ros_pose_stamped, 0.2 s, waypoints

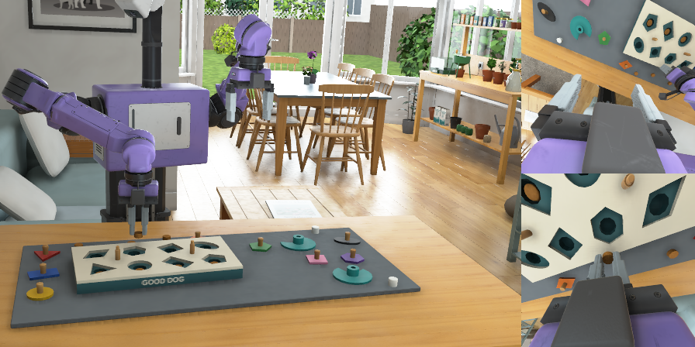R 507 -192 85, 0 0 -100, -35 -94 0, 19. L 530 94 367, 0 0 -100, 0 -100 0, 94. Base. Camera 1970 -671 658, -84 47 -26, 48 88 5
right_pose: {position: {x: 0.5065, y: -0.1925, z: 0.0850}, orientation: {x: 0.984, y: -0.180, z: 0.000, w: 0.002}}
right_gripper: {position: 0.0194}
left_pose: {position: {x: 0.5304, y: 0.0944, z: 0.3668}, orientation: {x: -1.000, y: 0.000, z: 0.000, w: 0.000}}
left_gripper: {position: 0.0940}
base: {forward: 0.0000, left: 0.0000, turn_left: 0.000}

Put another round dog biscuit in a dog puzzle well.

right_pose: {position: {x: 0.5388, y: -0.2107, z: 0.0817}, orientation: {x: 0.985, y: -0.175, z: 0.001, w: 0.002}}
right_gripper: {position: 0.0161}
left_pose: {position: {x: 0.5306, y: 0.0944, z: 0.3666}, orientation: {x: -1.000, y: 0.000, z: 0.000, w: 0.000}}
base: {forward: 0.0000, left: 0.0000, turn_left: -0.001}
